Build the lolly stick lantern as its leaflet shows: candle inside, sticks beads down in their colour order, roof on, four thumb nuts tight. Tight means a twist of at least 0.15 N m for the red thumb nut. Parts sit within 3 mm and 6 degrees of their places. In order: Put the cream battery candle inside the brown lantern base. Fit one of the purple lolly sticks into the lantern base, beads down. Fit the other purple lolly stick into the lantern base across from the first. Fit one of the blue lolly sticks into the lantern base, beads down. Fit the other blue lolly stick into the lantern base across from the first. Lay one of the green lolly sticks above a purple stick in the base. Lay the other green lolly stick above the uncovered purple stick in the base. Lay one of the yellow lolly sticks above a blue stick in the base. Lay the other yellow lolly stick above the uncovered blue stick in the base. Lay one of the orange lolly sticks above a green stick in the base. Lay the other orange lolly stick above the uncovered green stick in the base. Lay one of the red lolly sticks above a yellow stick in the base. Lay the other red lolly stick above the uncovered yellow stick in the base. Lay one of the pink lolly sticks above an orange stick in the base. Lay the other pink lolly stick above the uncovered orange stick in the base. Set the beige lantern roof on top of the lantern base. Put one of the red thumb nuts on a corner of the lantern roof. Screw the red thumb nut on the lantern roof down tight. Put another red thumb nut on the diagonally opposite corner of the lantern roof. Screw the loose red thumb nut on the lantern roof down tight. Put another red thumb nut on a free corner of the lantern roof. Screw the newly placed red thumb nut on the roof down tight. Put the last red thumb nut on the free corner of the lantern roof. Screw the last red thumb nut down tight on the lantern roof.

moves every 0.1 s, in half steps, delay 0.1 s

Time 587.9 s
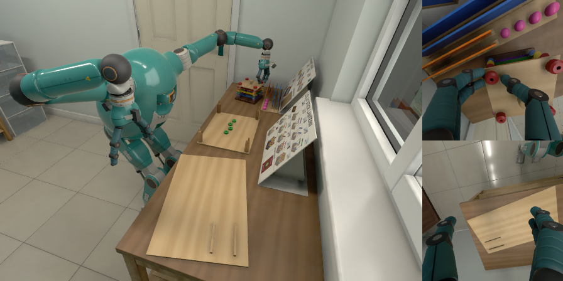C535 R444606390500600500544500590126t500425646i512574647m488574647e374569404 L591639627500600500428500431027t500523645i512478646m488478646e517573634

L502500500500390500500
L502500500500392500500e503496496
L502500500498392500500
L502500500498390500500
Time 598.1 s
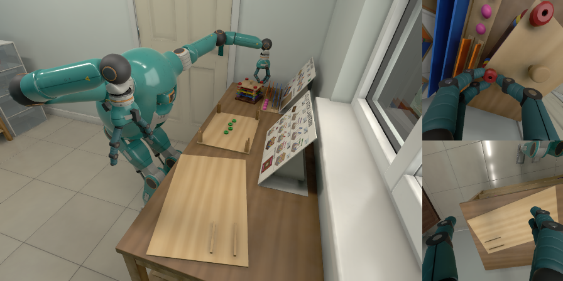C535 R444606390500600500544500590126t500425646i512574647m488574647e374569404 L590639629500600500400500496011t500513645i512480646m488489645e515574635

L500500500t500503500i500497500m500496500
Lt500507500i500495500m500492500
Lt500508500i500493500m500491500
Lt500507500i500494500m500491501
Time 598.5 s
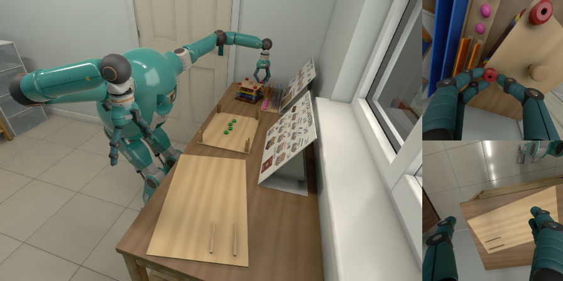C535 R444606390500600500544500590126t500425646i512574647m488574647e374569404 L590639629500600500400500496018t500517645i512477647m488486645e516574635

Li500499500
L503498496i500503500m500497501
L504496491500496498500i500505500
L504498491500460500500
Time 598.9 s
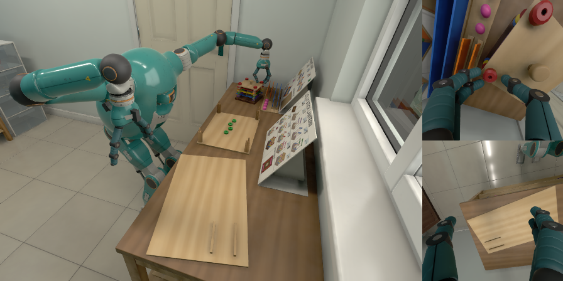C535 R444606390500600500544500590126t500425646i512574647m488574647e374569404 L590639629500600500400500496031t500523645i512473647m488477646e516574635

L503502496498414500500e505494495
L502504498498388500500
L502500498500382500500
L500502500500384502500
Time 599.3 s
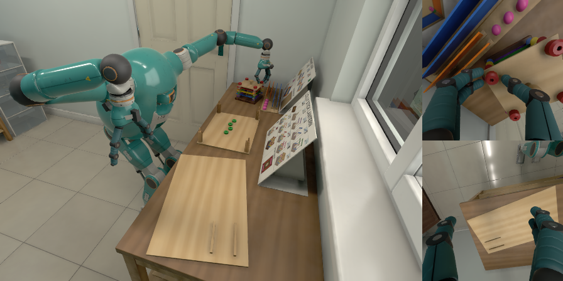C535 R444606390500600500544500590126t500425646i512574647m488574647e374569404 L591639628501600500417500445030t500524645i512477647m488477647e516573634

L502500500500382502500
L502500500500382500500
L502500500500384500500
L502500500498382500500
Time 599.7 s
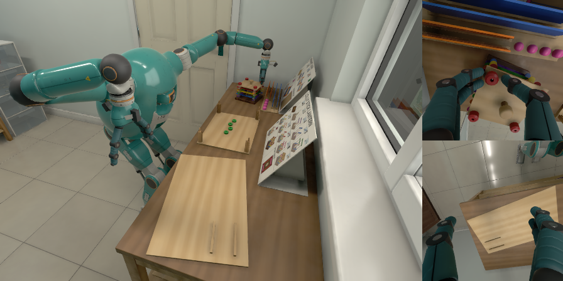C535 R444606390500600500544500590126t500425646i512574647m488574647e374569404 L591639628500600500491500400030t500524645i512477647m488477647e517573634

L502500500498382500500e503494496
L502500502500384502500
L502500500500382502500
L500502502500382500500
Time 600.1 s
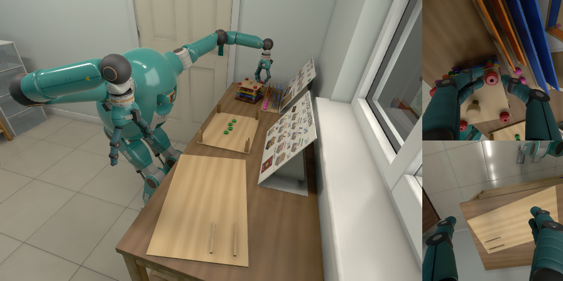C535 R444606390500600500544500590126t500425646i512574647m488574647e374569404 L591639628500600500563500422030t500524645i512477647m488477646e517573633

L500500502500382500500
L499500504498382500500
L500500502498382500500
L500500502500382502500e501494496
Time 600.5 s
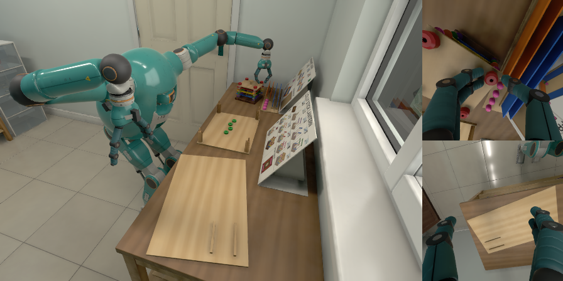C535 R444606390500600500544500590126t500425646i512574647m488574647e374569404 L591639628500600500600500501030t500524645i512477647m488477647e517573633

L498500502500382502500
L498498500498384500500
L498500502500382500500
L498500500500382502500
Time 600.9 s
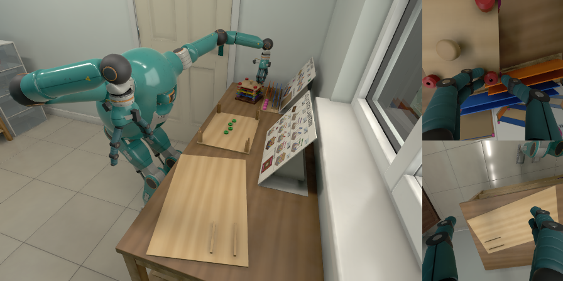C535 R444606390500600500544500590126t500425646i512574647m488574647e374569404 L591639629500600500562500579029t500524645i512477647m488477647e516572633

L498500500498382502500
L498500500498382500500
L498500498500384500500e498494500
L498500498500382502500
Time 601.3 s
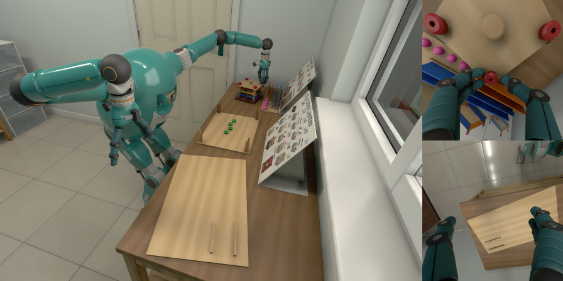C535 R444606390500600500544500590126t500425646i512574647m488574647e374569404 L591639629500600500467500594029t500524645i512477647m488477647e516573634

L498498498498384502500t500498500i500502500m500502500
L498500500500422500500t500491500i500510500m500510500
L500500500500470500500t500496499i500503499m500503499
Lt500500501i500501500m500501500
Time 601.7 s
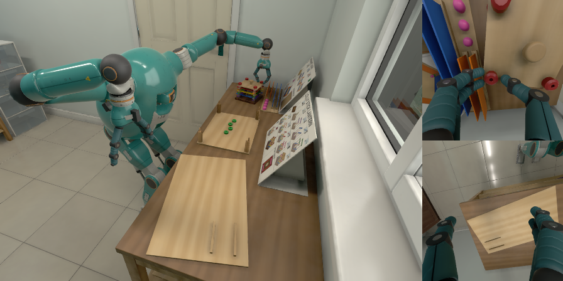C535 R444606390500600500544500590126t500425646i512574647m488574647e374569404 L590639628500600500410500544025t500521645i512479647m488479647e516572634

Lt500500501i500502500m500501500
Lt500491497i500508498m500508498
Lt500481492i500515495m500515495
Lt500499500i500500501m500501500
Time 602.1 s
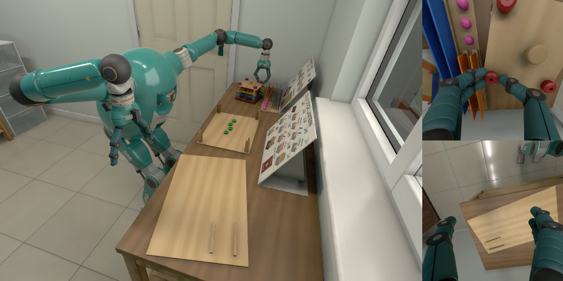C535 R444606390500600500544500590126t500425646i512574647m488574647e374569404 L590639628500600500409500542018t500518645i512483646m488482646e516572634

L500500500t500492497i500506498m500506498
Lt500484493i500512495m500512495
Lt500477490i500517493m500518493
Lm500517493
Lt500479490
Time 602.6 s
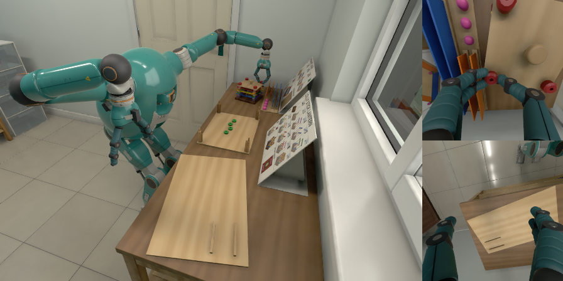C535 R444606390500600500544500590126t500425646i512574647m488574647e374569404 L590639628500600500409500542015t500516645i512485646m488484646e516572634

L500502500
hold
L500506500500520500500
L502510502500542500500
L502510502500554500500
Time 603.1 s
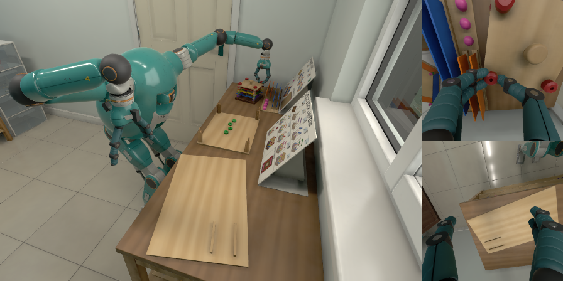C535 R444606390500600500544500590126t500425646i512574647m488574647e374569404 L590639628500600500412500547014t500516645i512485646m488484646e516572634

L502508502502558500500
L502508502502558500500
L502506500500558500500
L502506498500558500500t500484493m500512496
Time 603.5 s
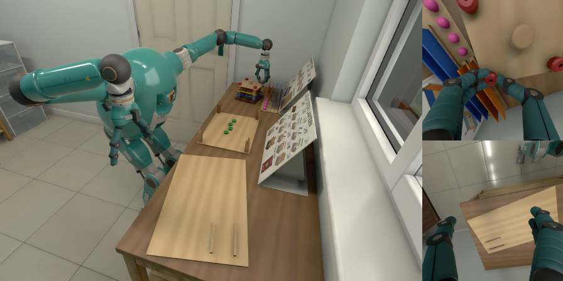C535 R444606390500600500544500590126t500425646i512574647m488574647e374569404 L590639629500600500438500579007t500512643i512488645m488488644e516572634

L502504498500556500500t500485493
L500504498500538500500t500489495i500509497m500507498e501494496
Lm500508497
Li500509497
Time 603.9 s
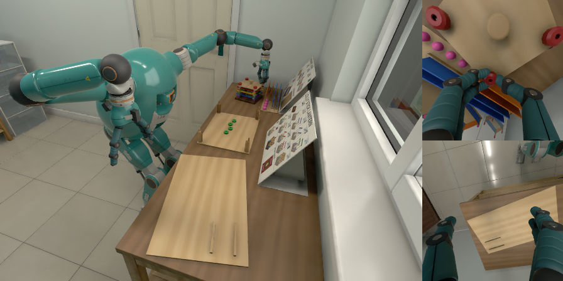C535 R444606390500600500544500590126t500425646i512574647m488574647e374569404 L591639629500600500471500596006t500512643i512488645m488488645e516572634

hold
L500506500500502500500
L500506500502520500500
L500506500502542500500t500485494m500510496
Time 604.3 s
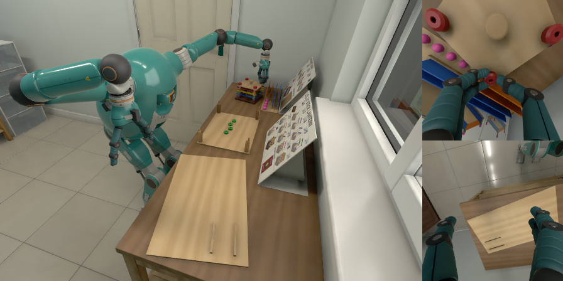C535 R444606390500600500544500590126t500425646i512574647m488574647e374569404 L591639629501600500472500596009t500513644i512487645m488487645e516572633

L500506500500554500500t500484493i500512496
L502506500500556500500
L502506500502556500500
L502506498502558500500
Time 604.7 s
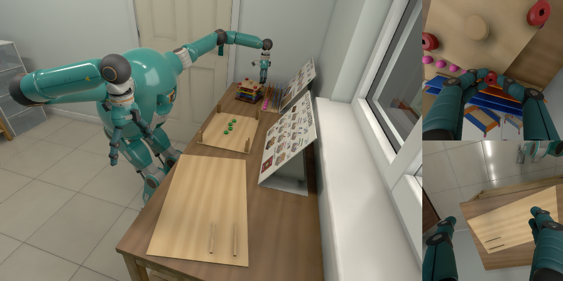C535 R444606390500600500544500590126t500425646i512574647m488574647e374569404 L591639629501600500508500600012t500514644i512485646m488486645e517572633

L502508498500558500500
L502508500500556500500
L500506500502538500500
L500508500502516500500
